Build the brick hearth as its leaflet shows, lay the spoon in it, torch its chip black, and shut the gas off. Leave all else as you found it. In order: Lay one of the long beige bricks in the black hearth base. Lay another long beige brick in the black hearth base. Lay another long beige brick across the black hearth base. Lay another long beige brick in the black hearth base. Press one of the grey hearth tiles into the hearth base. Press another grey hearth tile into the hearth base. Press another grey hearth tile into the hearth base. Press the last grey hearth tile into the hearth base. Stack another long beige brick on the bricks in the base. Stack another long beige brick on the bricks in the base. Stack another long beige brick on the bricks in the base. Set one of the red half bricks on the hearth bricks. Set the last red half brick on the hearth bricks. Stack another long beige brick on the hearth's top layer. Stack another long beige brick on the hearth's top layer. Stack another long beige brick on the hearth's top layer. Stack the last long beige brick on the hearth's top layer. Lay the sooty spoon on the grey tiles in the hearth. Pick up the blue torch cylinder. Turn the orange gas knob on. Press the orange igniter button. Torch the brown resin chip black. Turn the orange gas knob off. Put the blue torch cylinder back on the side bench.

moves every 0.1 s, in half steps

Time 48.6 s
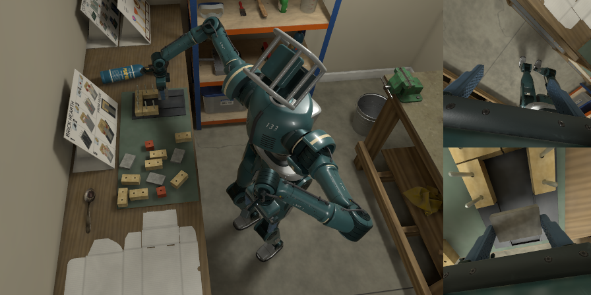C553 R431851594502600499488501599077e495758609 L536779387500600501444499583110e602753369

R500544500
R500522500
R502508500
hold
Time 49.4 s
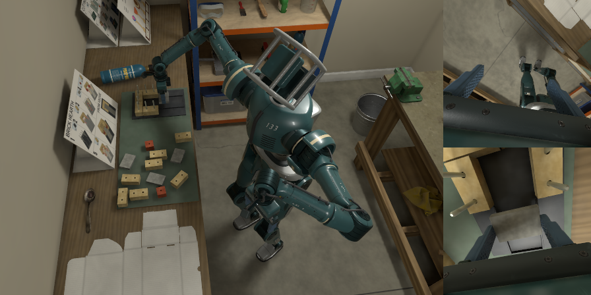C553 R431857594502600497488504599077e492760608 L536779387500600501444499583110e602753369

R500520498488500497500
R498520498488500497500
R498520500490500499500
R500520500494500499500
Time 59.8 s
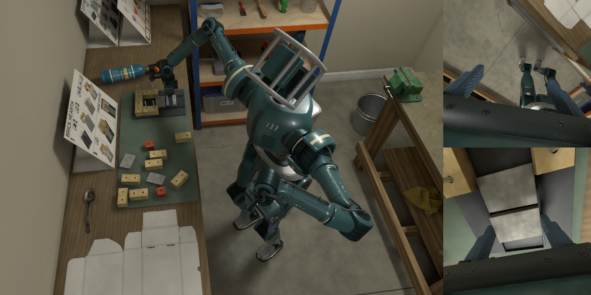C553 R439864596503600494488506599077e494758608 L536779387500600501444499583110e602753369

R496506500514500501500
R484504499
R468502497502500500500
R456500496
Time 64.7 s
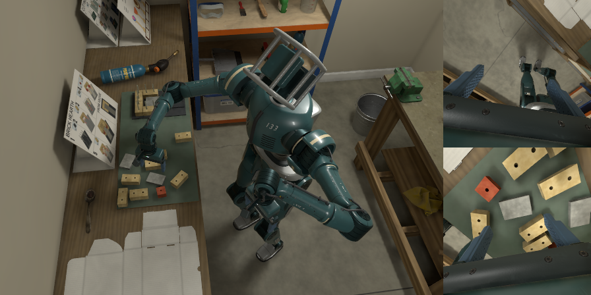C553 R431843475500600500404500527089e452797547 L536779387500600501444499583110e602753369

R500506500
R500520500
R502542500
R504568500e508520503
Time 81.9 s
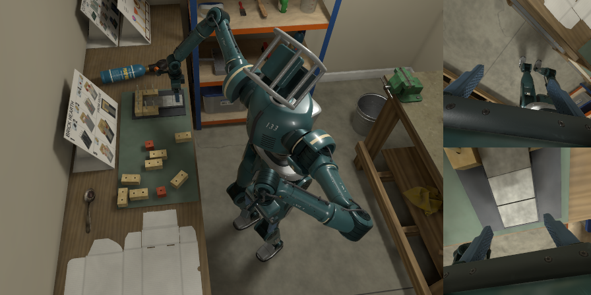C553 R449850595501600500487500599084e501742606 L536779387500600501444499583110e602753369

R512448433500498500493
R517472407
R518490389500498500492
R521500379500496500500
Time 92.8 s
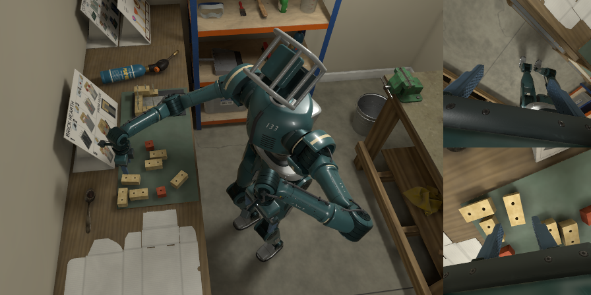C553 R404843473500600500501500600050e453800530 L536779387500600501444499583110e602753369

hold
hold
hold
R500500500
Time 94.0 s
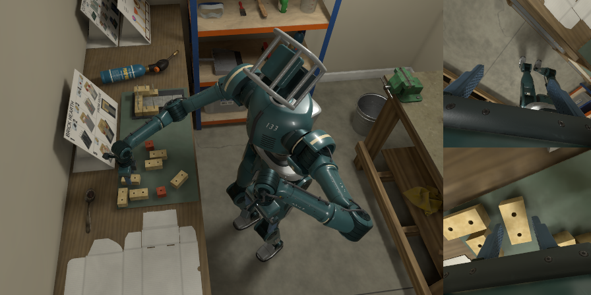C553 R404863472501600501501499600050e455806527 L536779387500600501444499583110e602753369

R500524500
hold
hold
R500500500500500500478
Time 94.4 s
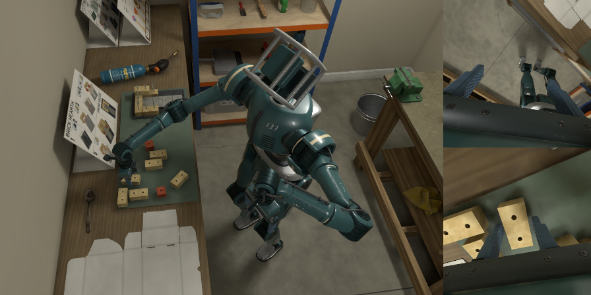C553 R404865472501600501501499600050e456807527 L536779387500600501444499583110e602753369

hold
hold
hold
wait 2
R500482500
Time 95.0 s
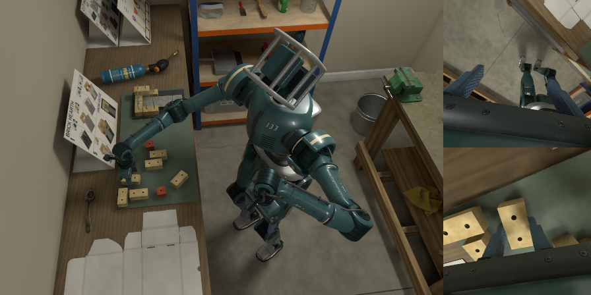C553 R404865472501600501501499600038e456807526 L536779387500600501444499583110e602753369

R500460502
R500426504
R501404512
R501398530500498500500
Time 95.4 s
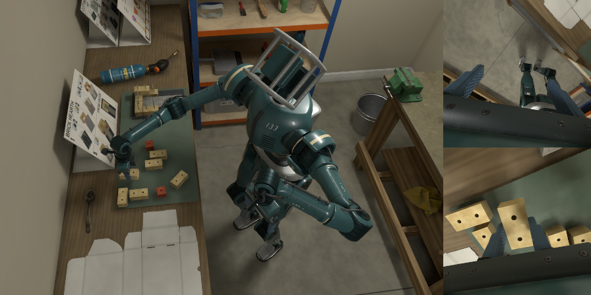C553 R404852473501600501501499600038e454803529 L536779387500600501444499583110e602753369

R503410555
R502434583500498500500
R500460602500496500500
R501482619500496498500e508494603
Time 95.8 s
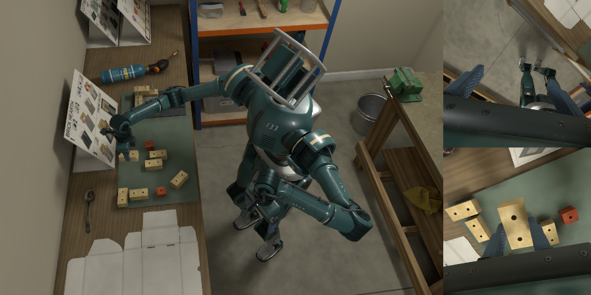C553 R404837489500600500499500600038e452801544 L536779387500600501444499583110e602753369

R502494625500496498500
R502498627500494498500
R502500627
R500500627500496500500
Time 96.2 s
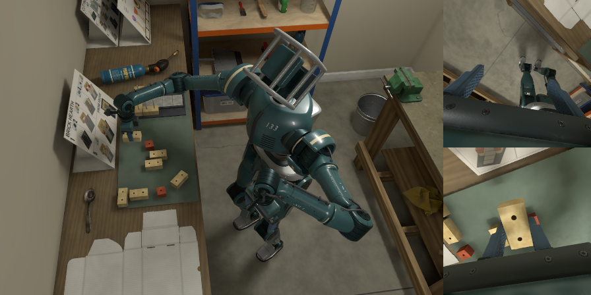C553 R404837516501600500496500600038e457799566 L536779387500600501444499583110e602753369

R500500627500496500500
R500498627500494500500
R502498627
R502498625502496498500
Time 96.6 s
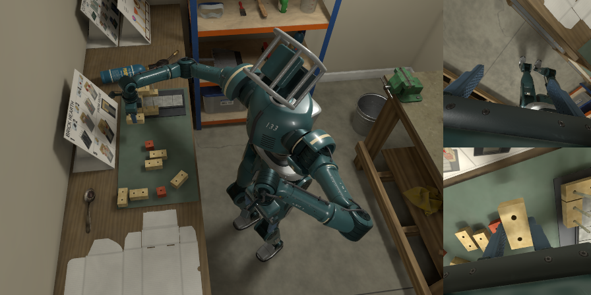C553 R404837543501600499493501600038e466793585 L536779387500600501444499583110e602753369

R500498625502494498500
R501498621
R500498612500496500500
R500496584
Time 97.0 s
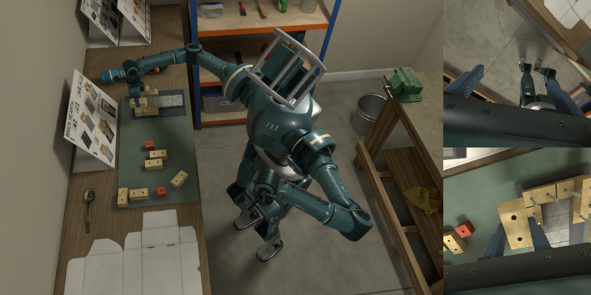C553 R404837565502600500490501599038e474782596 L536779387500600501444499583110e602753369

R501498554500498500500
R502500524
R501500508
hold
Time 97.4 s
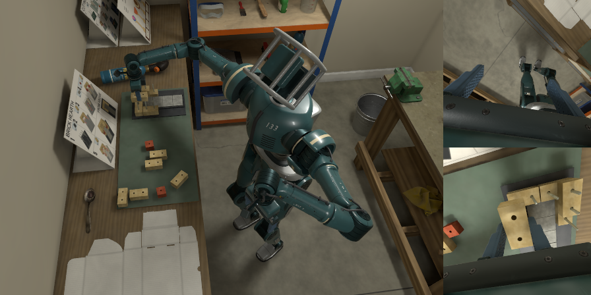C553 R405837575502600499488501599038e476778598 L536779387500600501444499583110e602753369

hold
R502508500
R502518502502500500500
R502524502
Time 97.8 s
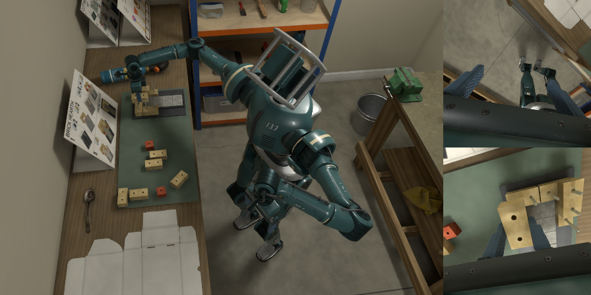C553 R405839576502600500489500599038e476778598 L536779387500600501444499583110e602753369

R502530500
R500544498
R500556500
R500558500
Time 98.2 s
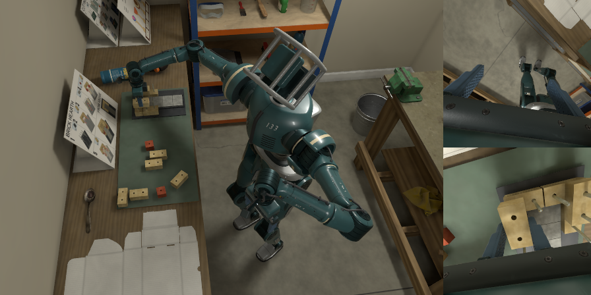C553 R405850576502600500489500599038e475781598 L536779387500600501444499583110e602753369

R500552500
R500534500
R500520500
hold
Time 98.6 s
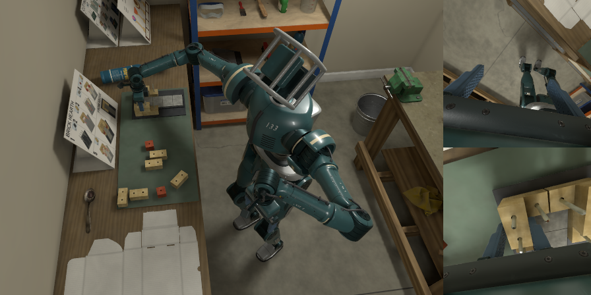C553 R405856576502600500489500599038e475784597 L536779387500600501444499583110e602753369

hold
hold
R500502500500500500512
hold
hold
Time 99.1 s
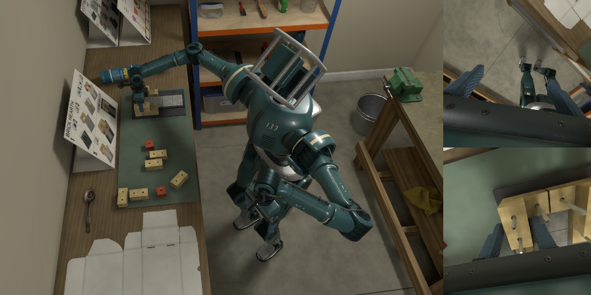C553 R405856576501600500489500599050e475784597 L536779387500600501444499583110e602753369

hold
R500496500
R500480500
R500460500
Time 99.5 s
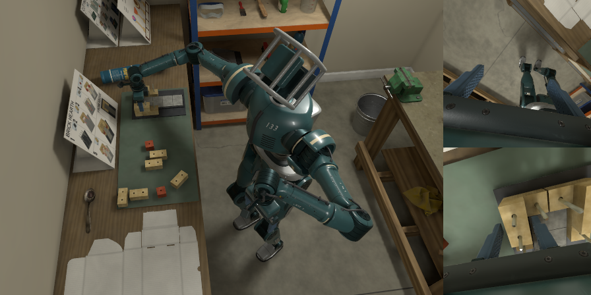C553 R405855576502600500489500599050e475784597 L536779387500600501444499583110e602753369

R500436496
R503422490
R505430470
R507454444
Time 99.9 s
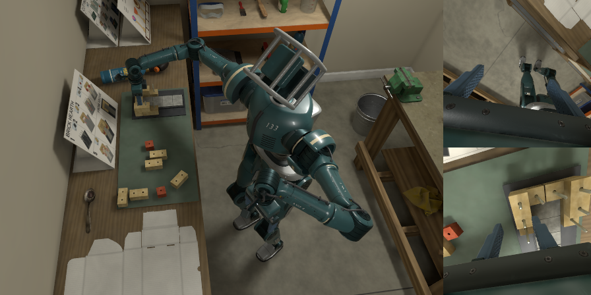C553 R406839571501600500489500599050e476779598 L536779387500600501444499583110e602753369

R506482410
R509500386e471548465
R510508370
R510508368
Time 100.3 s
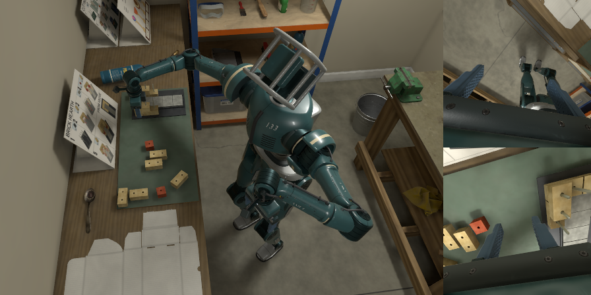C553 R407839551501600501488500599050e470788591 L536779387500600501444499583110e602753369

R510508368
R510508368498500502500
R510508368
R510508368
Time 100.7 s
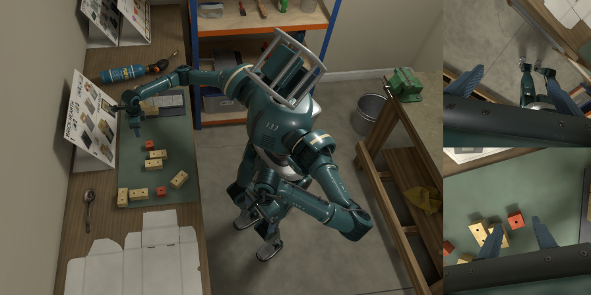C553 R410840523501600500488500599050e462799575 L536779387500600501444499583110e602753369

R510508368
R510508368
R510508368
R510506368
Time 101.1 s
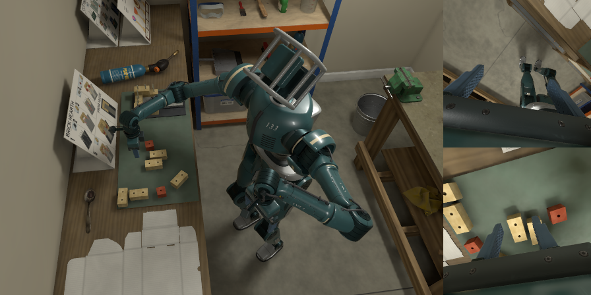C553 R412842495501600500488500599050e455804553 L536779387500600501444499583110e602753369

R510506368
R508506368498498502500e492490391
R508508372
R509506380
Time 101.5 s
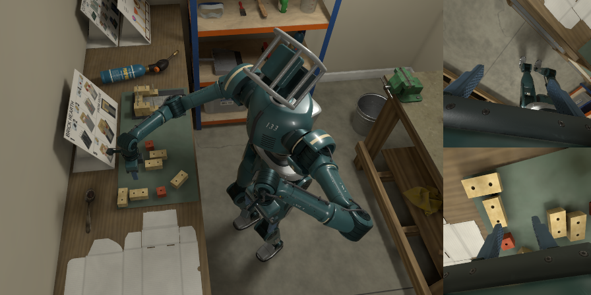C553 R415843464500600500487500599050e454803529 L536779387500600501444499583110e602753369

R507506408
R503502442
R500502474
hold
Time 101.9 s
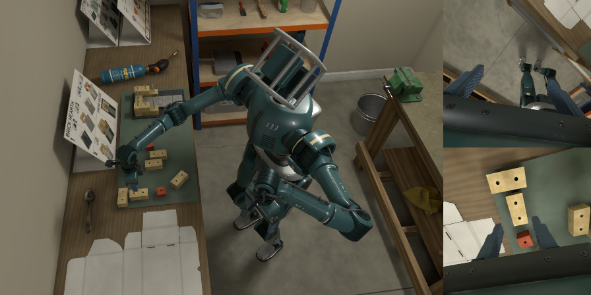C553 R416844453500600500487500599050e455800516 L536779387500600501444499583110e602753369

hold
hold
hold
R500512500
R502528500502500500500
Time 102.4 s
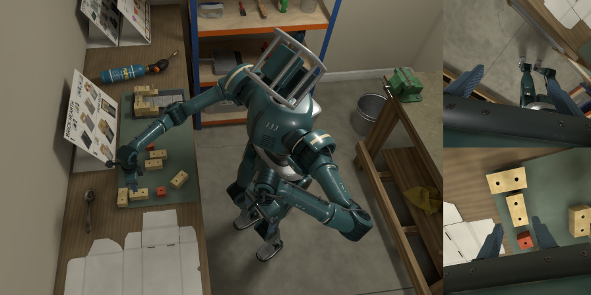C553 R416845453500600500487500599050e456800516 L536779387500600501444499583110e602753369

R502554502
R502570502502500498500
R502574502
R500564500
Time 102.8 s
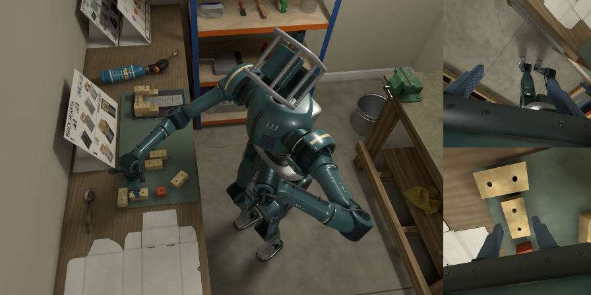C553 R416859453501600501487499599050e458805515 L536779387500600501444499583110e602753369

R500548500
R500532500
R500516500
hold
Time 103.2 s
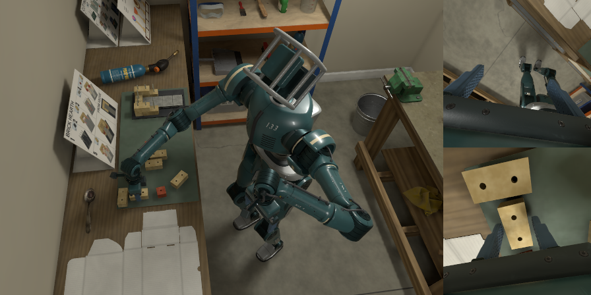C553 R416865453501600501487499599050e459807514 L536779387500600501444499583110e602753369

hold
R500500500500500500478
hold
R500500500
hold
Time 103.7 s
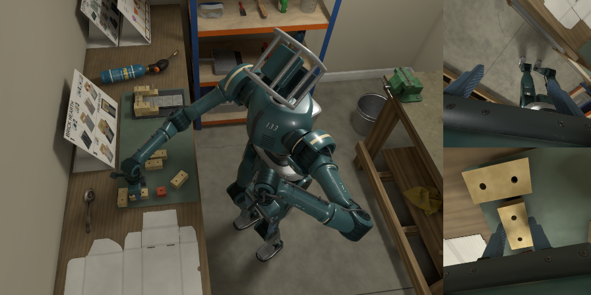C553 R416865453501600501487499599038e459807514 L536779387500600501444499583110e602753369

hold
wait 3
R500480500
R500458500
R499424506500498500500
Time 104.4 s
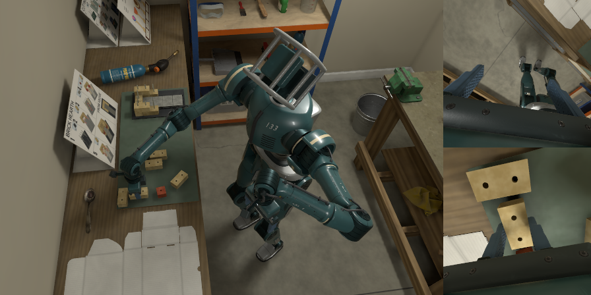C553 R416861453501600501487499599038e459806515 L536779387500600501444499583110e602753369

R498400518500494500500e475468528
R496396540500486500500e471466548
R494412566500478500500
R489442593500470500500
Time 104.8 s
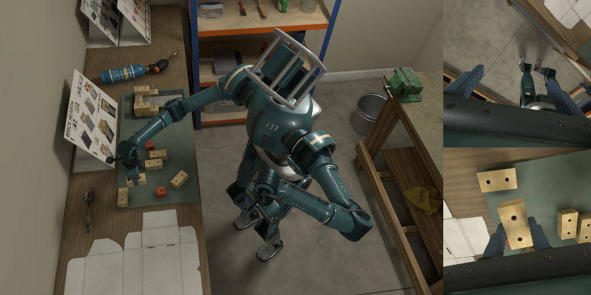C553 R415841461500600501478499597038e454801524 L536779387500600501444499583110e602753369

R485468613500464498500
R484488627500460498500
R484494631500458498500
R486498633502456500500
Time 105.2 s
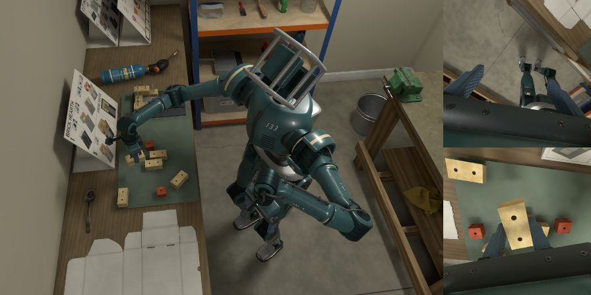C553 R412837483500600500455500589038e453801547 L536779387500600501444499583110e602753369

R486498631502456500500
R484500631500458498500
R484500631500458498500
R484500631500458500500
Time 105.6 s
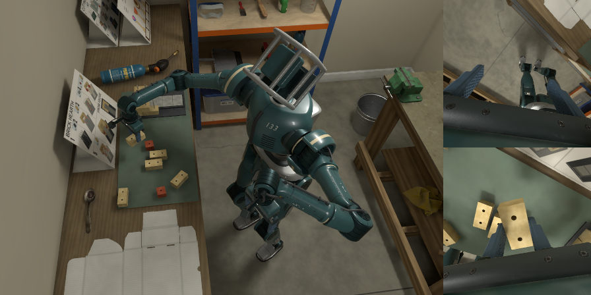C553 R408837514501600500427501568038e457797569 L536779387500600501444499583110e602753369

R484498631502456500500
R484498631502456500500
R484498631502458500500
R484498631500458500500
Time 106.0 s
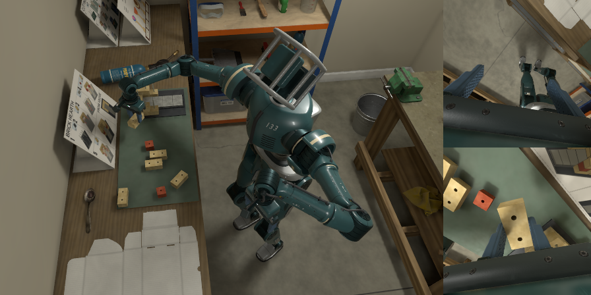C553 R404837542501600500409501542038e465790585 L536779387500600501444499583110e602753369

R484498631500456498500
R484498631502456498500
R484498629502458500500
R484498627500458500500
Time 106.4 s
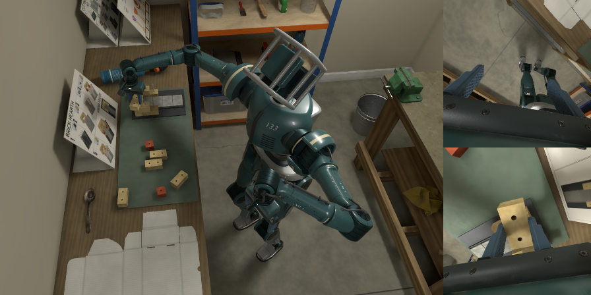C553 R401837569502600500401502512038e471782594 L536779387500600501444499583110e602753369

R485498619500460500500
R488498589502470500500
R493500558502480500500
R498500526
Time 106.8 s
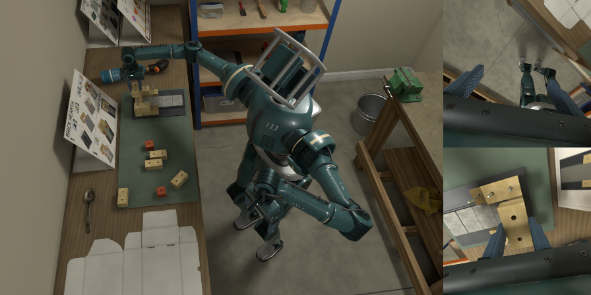C553 R398837589502600500401502490038e472781595 L536779387500600501444499583110e602753369

R499498508
hold
hold
R500508498500498502500
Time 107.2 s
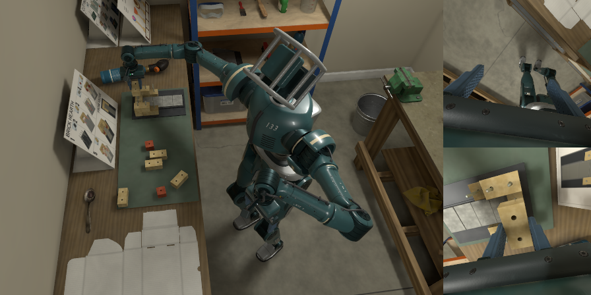C553 R398837590502600500401502489038e472781595 L536779387500600501444499583110e602753369

R500518498
R500526498500500502500
R498530498
R500544500
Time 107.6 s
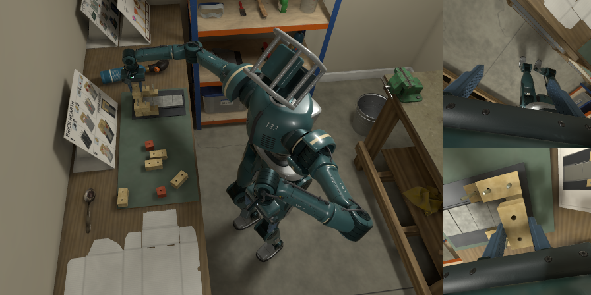C553 R398843590501600500401501488038e473781596 L536779387500600501444499583110e602753369

R500556500
R500558500
R500548500
R500530500
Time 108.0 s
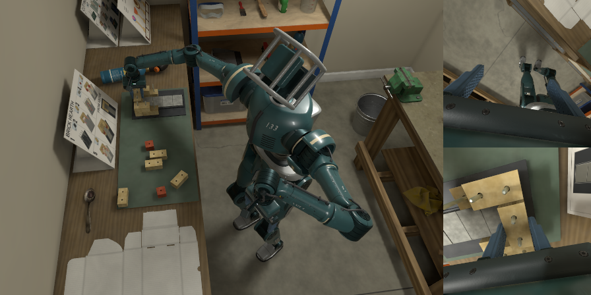C553 R398854590501600500401501489038e472785594 L536779387500600501444499583110e602753369

R500516500
hold
hold
hold
R500502500500500500512
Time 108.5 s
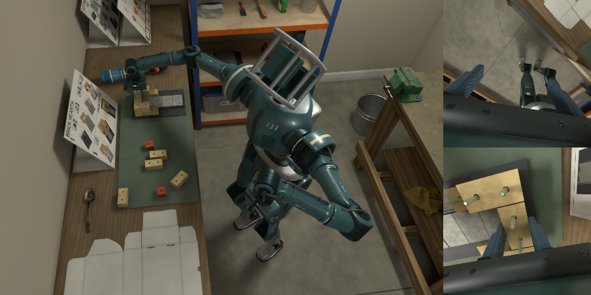C553 R398856590501600500401501489038e472786594 L536779387500600501444499583110e602753369

hold
hold
hold
R500492500
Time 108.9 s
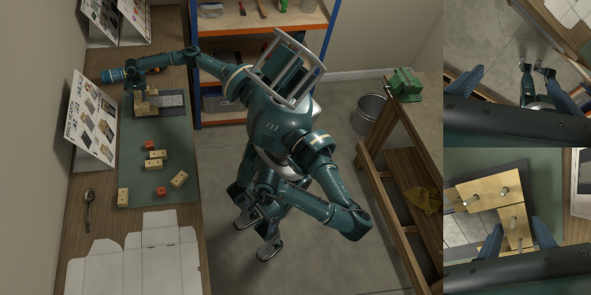C553 R398856590501600500401501489050e472786594 L536779387500600501444499583110e602753369

R500476500
R500452500
R502428496
R505424486500498500500
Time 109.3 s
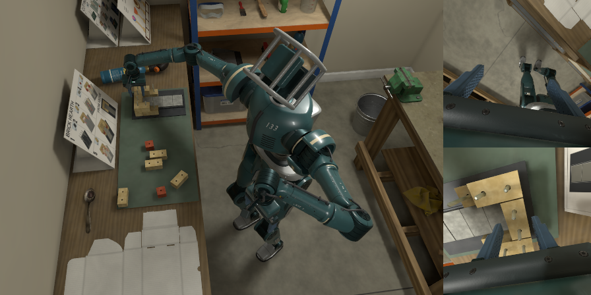C553 R398847590500600500401500489050e473783595 L536779387500600501444499583110e602753369

R511440471
R517466445500496500500
R526488416500496500500
R532504395500494500500
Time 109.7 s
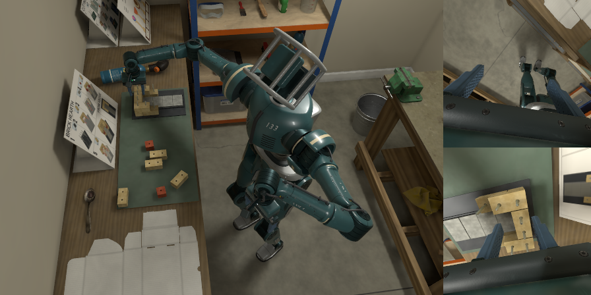C553 R402839579500600500401500486050e475778597 L536779387500600501444499583110e602753369

R537510387500494500500
R537512383498494498500e489514489
R537512383498494498500
R535512383498494500500
